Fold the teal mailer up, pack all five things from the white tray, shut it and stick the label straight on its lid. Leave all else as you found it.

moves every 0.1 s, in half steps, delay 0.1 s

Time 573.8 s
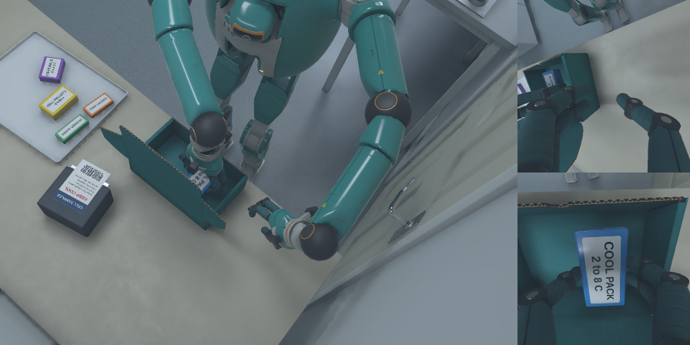C563 R508764371500600500580500440052t500465645i512534647m488534647e483688438 L544752341470585544548553430034t500526646i512475646m488475647e597687380

R498546499
R500528500e508514498
R500512500e505502499
R500502500
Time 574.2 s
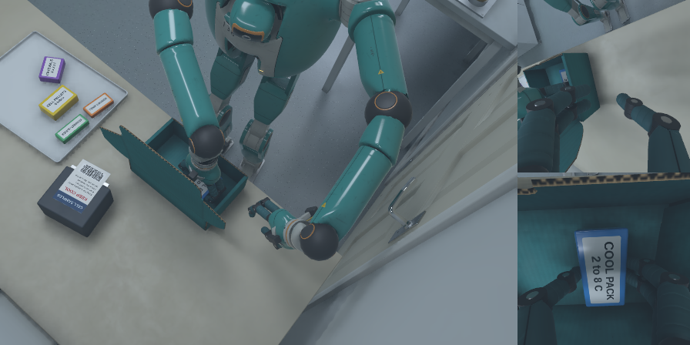C563 R508773370500600500580500440052t500465645i512534646m488534646e485692438 L544752341470585544548553430034t500526646i512475646m488475647e597686380

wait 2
R500502500t500519496i500485497m500485497
Rt500506499i500495499m500495499
Rt500499500i500501500m500501500
Rt500498500i500502500m500502500
Rt500497500i500503500m500503500
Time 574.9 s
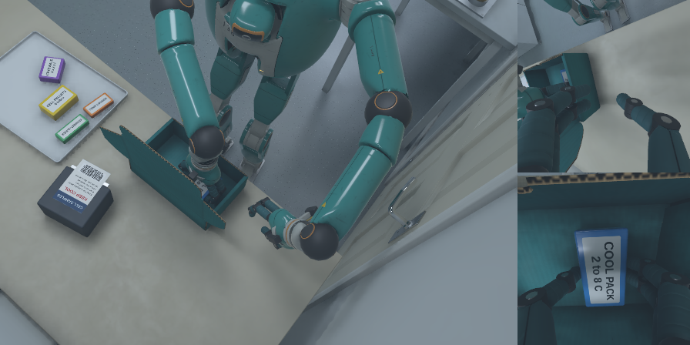C563 R508773370500600500580500440056t500463645i512536647m488536647e485692438 L544752341470585544548553430034t500526646i512475646m488475647e597687380

Rt500496500i500504500m500504500
Rt500493500i500508500m500507500
Ri500509500
Ri500508500
